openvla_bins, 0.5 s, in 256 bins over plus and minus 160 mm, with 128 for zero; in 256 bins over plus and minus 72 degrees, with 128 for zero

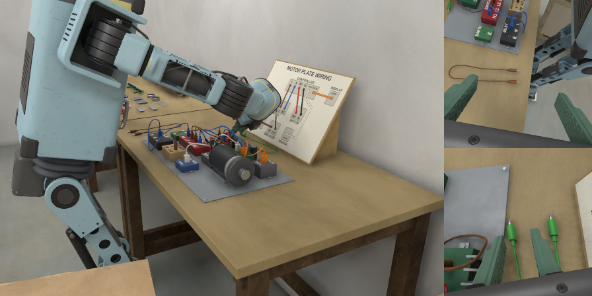R 57 -63 1533, -44 49 75, 77 -22 60, 33. L -397 -328 1632, 32 89 -33, -88 16 -44, 99. Base. Camera 518, 0 -94 -35

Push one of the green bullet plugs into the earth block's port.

120 129 135 125 106 116 68 128 128 128 128 128 128 230 128 128 128
